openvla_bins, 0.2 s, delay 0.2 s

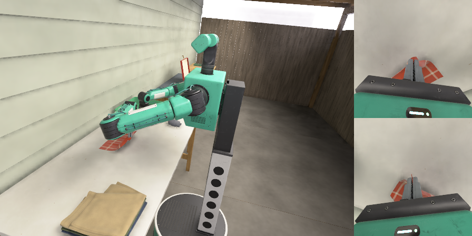R -263 36 1610, -10 91 40, 49 40 -77, 2. L -320 117 1412, -9 91 40, -87 12 -48, 2. Base. Camera 845, 10 -91 -40

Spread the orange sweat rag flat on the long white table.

141 147 131 128 128 128 11 142 148 132 128 128 128 12 128 128 128
